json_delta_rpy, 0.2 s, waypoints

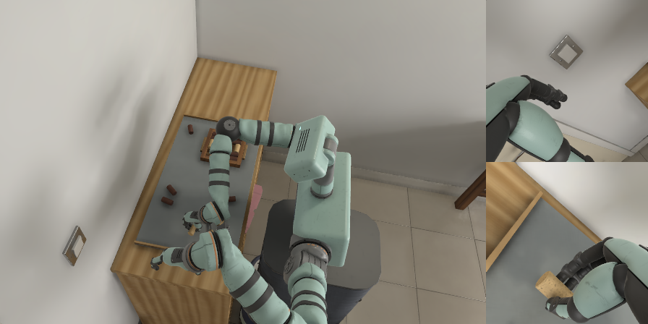R 459 55 70, -2 1 -100, 97 -24 -2, 18, tips 12 24 105, 18 54 106, 4 55 105. L 404 356 454, 0 0 -100, -100 0 0, 81, tips 13 10 103, 18 -89 104, 3 -90 105. Base. Camera 242 696 1367, 6 -60 -80, -98 -18 7

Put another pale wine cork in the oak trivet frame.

{"right": {"position": {"x": -6.0, "y": -56.4, "z": 6.1}, "rotation": {"roll": 0.3, "pitch": 3.1, "yaw": 1.7}, "grip": 0.03, "thumb": {"thumb_x": 1.0, "thumb_y": 10.0, "thumb_z": -2.5}, "index": {"index_x": -0.9, "index_y": -6.2, "index_z": -1.5}, "middle": {"middle_x": 0.1, "middle_y": -2.1, "middle_z": -0.9}}, "left": {"position": {"x": 0.3, "y": -1.3, "z": 0.2}, "rotation": {"roll": 0.2, "pitch": 0.0, "yaw": 0.0}}, "base": {"forward": 0.0, "left": 0.1, "turn_left": 0.0}}
